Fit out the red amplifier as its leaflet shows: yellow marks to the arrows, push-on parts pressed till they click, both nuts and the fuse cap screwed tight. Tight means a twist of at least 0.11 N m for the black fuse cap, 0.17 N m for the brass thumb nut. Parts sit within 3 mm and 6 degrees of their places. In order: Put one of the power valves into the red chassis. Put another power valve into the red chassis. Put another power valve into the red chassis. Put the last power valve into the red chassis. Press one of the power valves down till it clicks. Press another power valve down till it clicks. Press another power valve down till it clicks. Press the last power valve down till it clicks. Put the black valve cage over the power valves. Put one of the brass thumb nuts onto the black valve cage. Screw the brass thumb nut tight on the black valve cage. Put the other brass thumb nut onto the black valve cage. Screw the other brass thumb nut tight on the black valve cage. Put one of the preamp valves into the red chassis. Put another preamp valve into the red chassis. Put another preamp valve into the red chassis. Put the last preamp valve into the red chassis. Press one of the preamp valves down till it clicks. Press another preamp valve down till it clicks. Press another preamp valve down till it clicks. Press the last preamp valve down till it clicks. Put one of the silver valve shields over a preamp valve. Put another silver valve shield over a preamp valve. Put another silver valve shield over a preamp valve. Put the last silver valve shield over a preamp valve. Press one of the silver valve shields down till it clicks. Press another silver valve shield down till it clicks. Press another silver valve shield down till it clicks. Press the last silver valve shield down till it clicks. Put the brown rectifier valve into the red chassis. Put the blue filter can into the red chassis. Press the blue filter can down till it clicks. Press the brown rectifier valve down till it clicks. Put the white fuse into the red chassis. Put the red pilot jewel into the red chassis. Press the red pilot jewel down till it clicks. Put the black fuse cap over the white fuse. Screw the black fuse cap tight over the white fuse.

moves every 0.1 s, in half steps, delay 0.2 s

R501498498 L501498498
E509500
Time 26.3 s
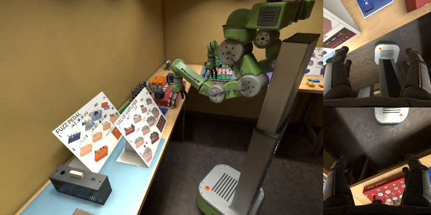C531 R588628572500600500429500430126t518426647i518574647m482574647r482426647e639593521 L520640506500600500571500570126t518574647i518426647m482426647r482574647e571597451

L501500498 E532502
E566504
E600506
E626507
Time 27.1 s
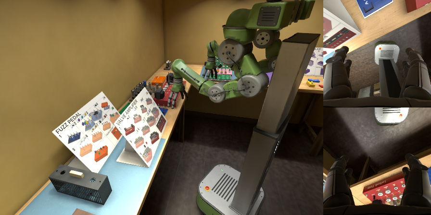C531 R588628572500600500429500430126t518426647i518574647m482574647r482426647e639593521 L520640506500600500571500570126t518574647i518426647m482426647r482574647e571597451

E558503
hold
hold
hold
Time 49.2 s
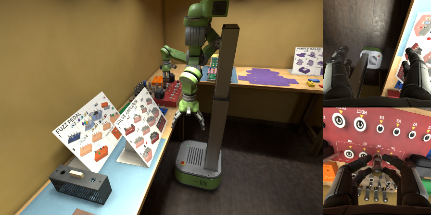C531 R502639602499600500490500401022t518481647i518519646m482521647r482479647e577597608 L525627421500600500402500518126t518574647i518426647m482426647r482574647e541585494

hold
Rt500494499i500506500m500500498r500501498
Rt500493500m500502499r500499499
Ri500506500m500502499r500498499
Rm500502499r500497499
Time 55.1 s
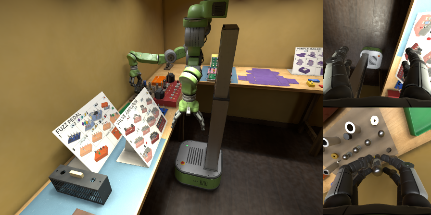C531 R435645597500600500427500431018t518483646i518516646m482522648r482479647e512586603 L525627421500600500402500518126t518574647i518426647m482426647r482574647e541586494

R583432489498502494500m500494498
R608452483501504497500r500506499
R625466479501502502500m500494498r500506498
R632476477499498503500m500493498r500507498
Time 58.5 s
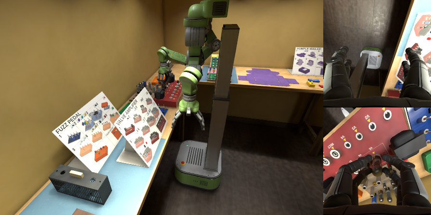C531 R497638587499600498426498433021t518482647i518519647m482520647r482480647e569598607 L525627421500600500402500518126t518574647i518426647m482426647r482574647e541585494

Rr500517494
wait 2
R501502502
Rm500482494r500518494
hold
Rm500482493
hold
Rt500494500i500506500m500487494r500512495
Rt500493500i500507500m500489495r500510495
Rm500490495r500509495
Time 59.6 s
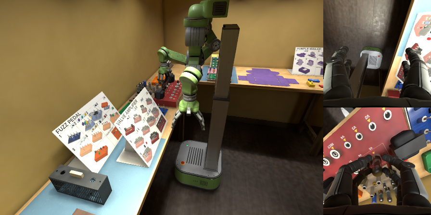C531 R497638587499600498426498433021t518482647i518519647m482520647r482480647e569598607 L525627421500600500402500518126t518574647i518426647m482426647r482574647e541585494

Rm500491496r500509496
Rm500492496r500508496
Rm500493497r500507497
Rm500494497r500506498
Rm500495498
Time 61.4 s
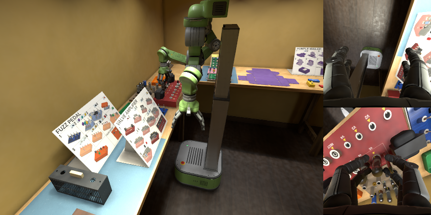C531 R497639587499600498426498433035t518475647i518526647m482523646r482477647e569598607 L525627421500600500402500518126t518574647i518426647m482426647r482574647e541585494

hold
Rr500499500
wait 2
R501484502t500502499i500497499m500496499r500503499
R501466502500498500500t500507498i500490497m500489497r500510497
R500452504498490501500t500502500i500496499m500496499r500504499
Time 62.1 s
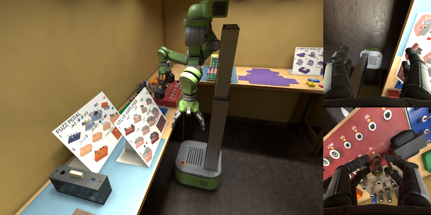C531 R497639587499600498426498433035t518475647i518526647m482525647r482475647e569598607 L525627421500600500402500518126t518574647i518426647m482426647r482574647e541585494

R497446509496480500500t500507498i500490497m500490497r500510497
R481446522497468502500t500497502i500505502m500506502r500495502
R461454535498458501500t500497501i500505502e463470498
R432470553500458500500
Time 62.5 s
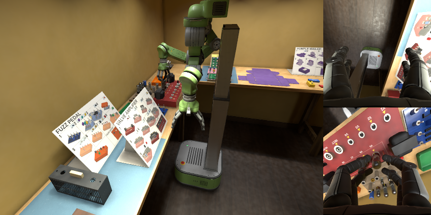C531 R496630588499600497431497428024t518479646i518519645m482518645r482481645e568592607 L525627421500600500402500518126t518574647i518426647m482426647r482574647e541585494

R409486566502462499500
R397502573501464494500m500501500
R396514574500464493500
R397524576499464491500
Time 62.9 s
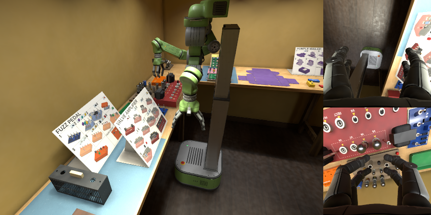C531 R484623597500600496454496411031t518476647i518523647m482524647r482477647e555586606 L526627421500600500402500518126t518574647i518426647m482426647r482574647e541585494

R401532575497464492500e391474527
R404542573498462497500e401478528
R413552568499462503500
R430560557503468512500
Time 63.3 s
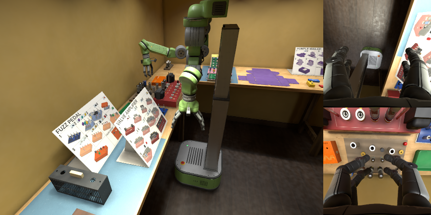C531 R464627611509600496475498403032t518476647i518524647m482524647r482476647e532579611 L525627421500600500402500518126t518574647i518426647m482426647r482574647e541585494

R449558542506476520500
R471552526505484518500
R487538513503490512500
R497524507
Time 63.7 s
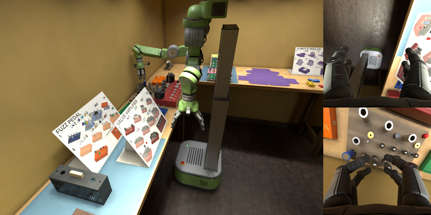C531 R446639625506600498502498400032t518476647i518524647m482524647r482476647e519580615 L525627421500600500402500519126t518574647i518426647m482426647r482574647e541585494

R501510502500500504500
R501504502
hold
hold
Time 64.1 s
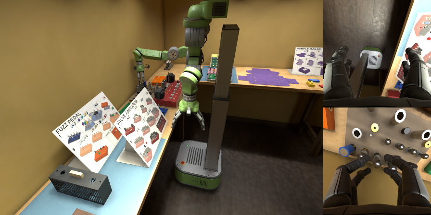C531 R444645626501600500506500400032t518476647i518524647m482524647r482476647e520584616 L525627421500600500402500518126t518574647i518426647m482426647r482574647e541585494

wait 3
R503498501
R504496500
hold
R503498501
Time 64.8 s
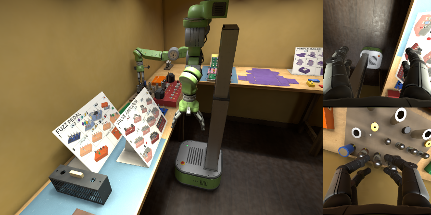C531 R444645626500600500506500400032t518476647i518524647m482524647r482476647e520584616 L525627421500600500402500518126t518574647i518426647m482426647r482574647e541585494

hold
hold
R502510503
R502522503
R504528502
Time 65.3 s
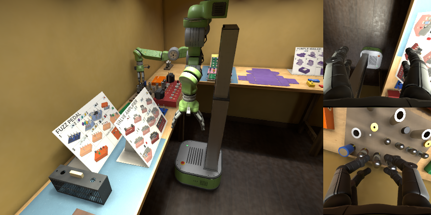C531 R444645626500600500506500400032t518476647i518524647m482524647r482476647e520584616 L525627421500600500402500518126t518574647i518426647m482426647r482574647e541585494

R503528501
R503526501
R503524501
R503514501
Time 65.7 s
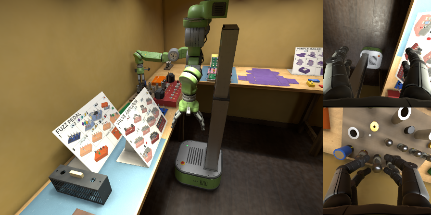C531 R444651626501600500506500400032t518476647i518524647m482524647r482476647e520586616 L525627421500600500402500518126t518574647i518426647m482426647r482574647e541585494

hold
hold
R504500502
hold
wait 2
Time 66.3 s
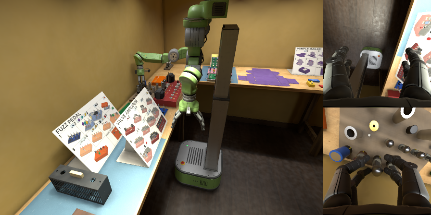C531 R444654626500600500506500400032t518476647i518524647m482524647r482476647e520588616 L525627421500600500402500518126t518574647i518426647m482426647r482574647e541585494

R502500503
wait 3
Rt500505500i500495500m500495500r500505500
Rt500509497i500486496m500486496r500514496
Rt500502500i500498500m500498500r500502500
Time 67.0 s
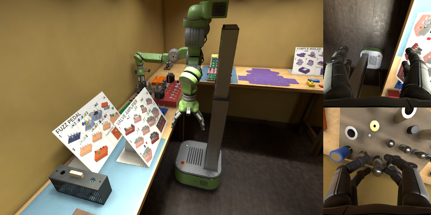C531 R444654627500600500506500400031t518476647i518524647m482524647r482476647e520588616 L525627421500600500402500518126t518574647i518426647m482426647r482574647e541585494

Rt500504499i500493498m500492498r500508498
R503490501t500514494i500481491m500475489r500525489
R503474501t500525487i500466480m500461478r500539478
R507456500502500506500t500519490i500474485m500465481r500535481
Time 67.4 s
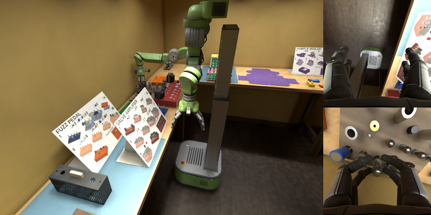C531 R444654627500600500506500400020t518481646i518517646m482521647r482479647e520588616 L525627421500600500402500518126t518574647i518426647m482426647r482574647e541585494

R519444500503504512500t500489505i500515507m500499501r500501501
R539434498504508521500t500488505i500517507
R562424496505508530500i500516507r500501501
R584428491505502526500m500497500
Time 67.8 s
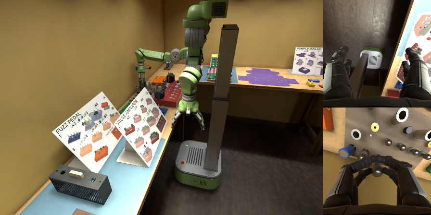C531 R446644627494600501504502400001t518489643i518506642m482521647r482480647e524588615 L525627421500600500402500519126t518574647i518426647m482426647r482574647e541585494

R603444486504490509500m500496499r500503499
R613466484502480492500t500500501r500504499
R621482481501472483500m500495499
R626492481500468478500r500505499
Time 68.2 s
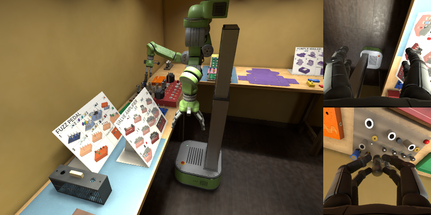C531 R461632625480598504504505400022t518481646i518519647m482521648r482479647e547593612 L526627421500600500402500518126t518574647i518426647m482426647r482574647e541585494

R627498480499466477500m500495498e582490487
R621502481499468479500m500494498e578498488
R610510482499472484500r500506498e575504490
R586516485499478487500m500494498e561502492
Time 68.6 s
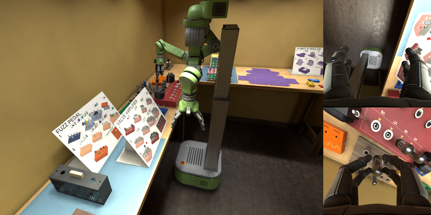C531 R490629620492600502529504404022t518481647i518519647m482521647r482479648e565591609 L525627421500600500402500518126t518574647i518426647m482426647r482574647e541585494

R556522490499484491500r500507498
R528520496498492494500m500493498r500507498
R510514501
R501508502r500508498
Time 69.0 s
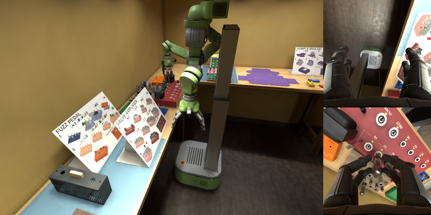C531 R505632617498600501542501409022t518481647i518519647m482520647r482479647e578592608 L526627421500600500402500519126t518574647i518426647m482426647r482574647e541585494

R501504502m500493497r500508497
Rm500492497r500509497
hold
Rr500509497
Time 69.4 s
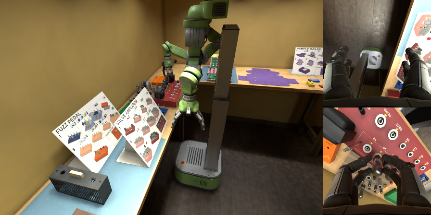C531 R506634617500600500542500409022t518481647i518519647m482521647r482480647e579593607 L525627421500600500402500518126t518574647i518426647m482426647r482574647e541585494

Rm500491497
hold
Rm500490497r500509497
Rr500510497
R500498500
Rm500489497
Rr500510496
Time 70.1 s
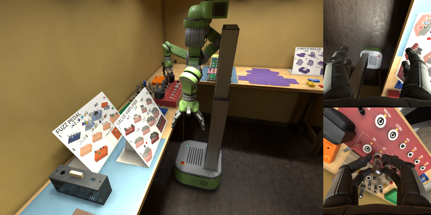C531 R506634617500600500542500409022t518481647i518519647m482521647r482480647e579593607 L525627421500600500402500518126t518574647i518426647m482426647r482574647e541585494

R501500502r500511496
hold
Rm500488497
R501500502500498500500
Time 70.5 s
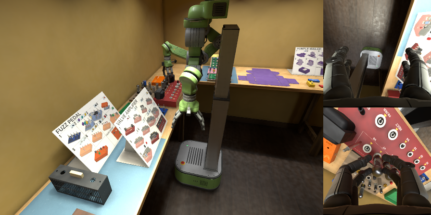C531 R506634617500600500542500409022t518481647i518519647m482521647r482480647e579593607 L525627421500600500402500518126t518574647i518426647m482426647r482574647e541585494

R501502502499496503500m500487496
R501506502
R502510503499500503500r500512497
R502512503
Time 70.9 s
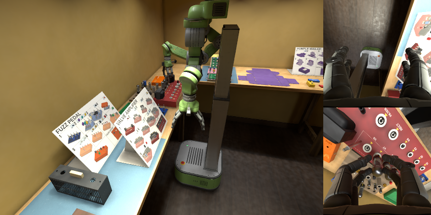C531 R506634617500600500544500410022t518481647i518519647m482520647r482480647e579593607 L525627421500600500402500518126t518574647i518426647m482426647r482574647e541585494

R501514502m500487495r500512496
R501512502m500486495r500513496
R501512502
R501510502
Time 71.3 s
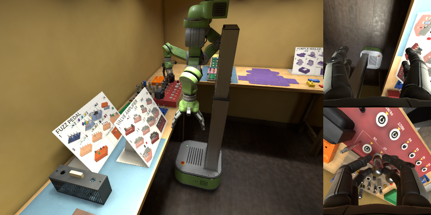C531 R506637617498600500544501410022t518481647i518519647m482520647r482480647e580595607 L525627421500600500402500518126t518574647i518426647m482426647r482574647e541585494

R501506502r500513495
Rm500486495r500514495
hold
hold
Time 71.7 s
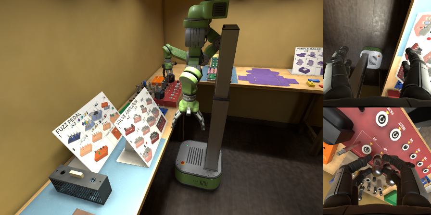C531 R506639617499600500544500410022t518481647i518519647m482520647r482480647e580596607 L525627421500600500402500518126t518574647i518426647m482426647r482574647e541585494

Rt500496500i500503500m500489496r500510496
Rt500493500i500506500m500493496r500507496
Rt500494500m500494496r500506496
Rm500495496r500505496
Rm500496497r500504497
Rm500497498r500503498
Rm500498499r500503499
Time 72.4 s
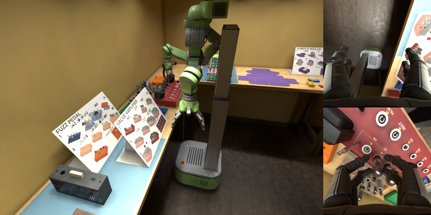C531 R506639617499600500544500410034t518475647i518524647m482520645r482479645e580596607 L525627421500600500402500518126t518574647i518426647m482426647r482574647e541585494

Rm500499500r500502500
Rr500501500
Rm500500501
Rm500501501r500500501
Rm500501501r500499501
Rm500501501r500498501
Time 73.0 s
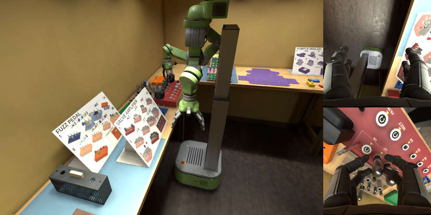C531 R506639617498600500544501410035t518475647i518525647m482522645r482478645e580596607 L525627421500600500402500518126t518574647i518426647m482426647r482574647e541585494

Rm500502501r500497501
Rm500502501
hold
Rm500502500
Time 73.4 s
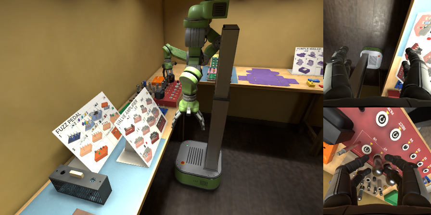C531 R506639617498600500544501410035t518475647i518525647m482524647r482476646e580596607 L525627421500600500402500518126t518574647i518426647m482426647r482574647e541585494

Rm500501500r500499500
R501496502t500501500i500499500m500499500r500501500
R501482502
R500466500m500499500
R496456500t500501500
R484458501500504500500
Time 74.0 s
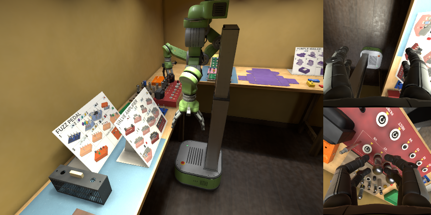C531 R506636617498600500544501410033t518475647i518524647m482524647r482476646e580595607 L525627421500600500402500518126t518574647i518426647m482426647r482574647e541585494

R457470499501512502500
R428486499500518504500
R399502498500526504500
R380512499500532504500
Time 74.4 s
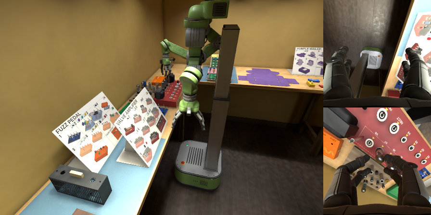C531 R500629617498600500539501408032t518476647i518524647m482524647r482476646e575591608 L526627421500600500402500518126t518574647i518426647m482426647r482574647e541585494

R372518497500534507500
R372520497500536507500
R374520496498538508500
R375518497499538510500
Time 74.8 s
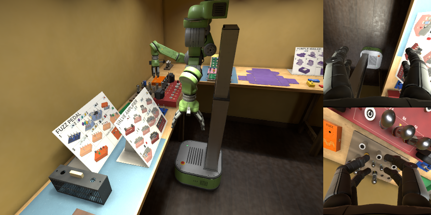C531 R475632616495600501517502401032t518476647i518524647m482524647r482476646e553594610 L525627421500600500402500519126t518574647i518426647m482426647r482574647e541585494

R375520497499540510500
R379522497498540508500
R392528495497536509500e421474499
R415530497499530510500
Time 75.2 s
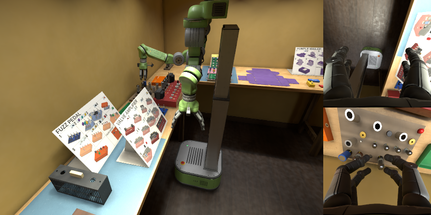C531 R448636615492600503489502401032t518476647i518524647m482524647r482476646e530594610 L525627421500600500402500518126t518574647i518426647m482426647r482574647e541585494

R450532499498518508500
R477528501499508506500
R494520502
R501508502499502503500
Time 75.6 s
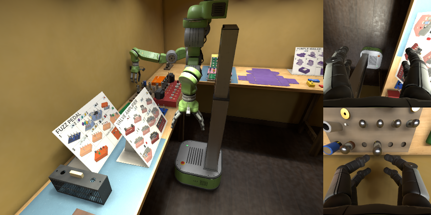C531 R432643614490599504471500404032t518476647i518524647m482524647r482476646e516589610 L525627421500600500402500519126t518574647i518426647m482426647r482574647e541585494

hold
hold
hold
R503510501
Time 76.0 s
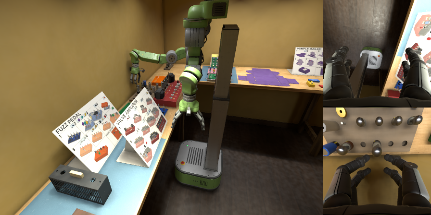C531 R431644615489599504470500405032t518476647i518524647m482524647r482476646e515590610 L525627421500600500402500518126t518574647i518426647m482426647r482574647e541585494

R506520501
R506528501
R504528502
R501526502
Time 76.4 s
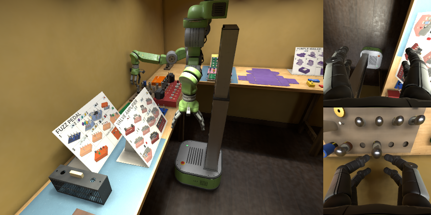C531 R431647614489599504470500405032t518476647i518524647m482524647r482476646e516591610 L525627421500600500402500518126t518574647i518426647m482426647r482574647e541585494

R503524501
R503514501
R503506501499500503500
hold
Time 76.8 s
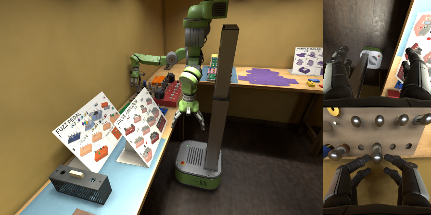C531 R431653615489599504470500405032t518476647i518524647m482524647r482476646e516592610 L525627421500600500402500518126t518574647i518426647m482426647r482574647e541585494

R504498502
Rt500503500i500497500m500497500r500502500
Rt500505500i500495500m500495500r500505500
Rm500495500
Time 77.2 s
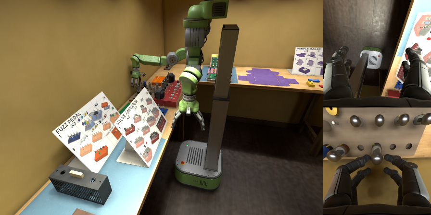C531 R431653615488599503470499405032t518476647i518524647m482524647r482476646e517593610 L525627421500600500402500518126t518574647i518426647m482426647r482574647e541585494

Rt500510496i500485494m500486495r500514495
Rt500523489i500467484m500470485r500530485
Rt500528486i500461478m500465480r500534480
R503496501t500523490i500467484m500480490r500519490
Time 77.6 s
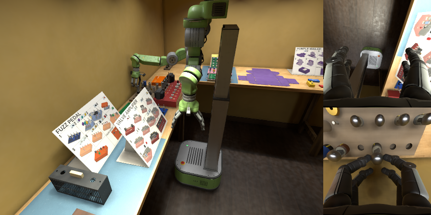C531 R431653615488599503470499405025t518480647i518521646m482514645r482486644e516593610 L525627421500600500402500518126t518574647i518426647m482426647r482574647e541585494

R503482501t500520492i500471487m500488495r500511495
R504464502500502500500t500513495i500480493m500497500r500503500
R514444507499514503500t500507498i500489497m500505503r500495503
R528432513498534504500t500506499i500490498m500506503r500494503
